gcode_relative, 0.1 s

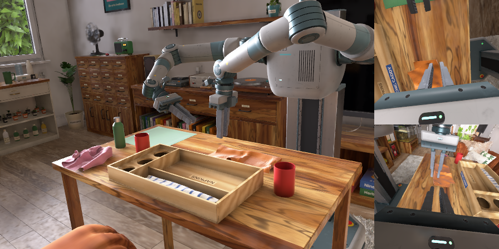R 448 -321 107, 0 88 -47, 100 0 -1, 18. L 436 -173 68, 0 -9 -100, -100 0 0, 22. Base. Camera 1415 495 460, -73 -63 -28, -64 77 -6

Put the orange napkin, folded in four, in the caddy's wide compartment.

T2 G91 G1 X0.4 Y-0.1 Z-0.7 A0.3 B0.0 C0.0 S22.1
